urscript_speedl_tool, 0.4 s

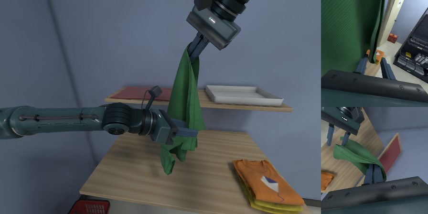R 83 19 387, -40 78 48, -68 -60 42, 3. L 87 214 318, 90 32 28, 29 0 -96, 37. Base. Head 8 24. Camera 1376, 0 41 91, 100 0 0

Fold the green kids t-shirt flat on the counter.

speedl(in_tool([0.000, 0.000, 0.000, 0.00, 0.00, 0.00]), a=5) # right
rq_move(251) # right
speedl(in_tool([0.000, 0.000, 0.000, 0.00, 0.00, 0.00]), a=5) # left
rq_move(170) # left
set_base([0.000, 0.000, 0.000])
set_head([0.00, 0.00])
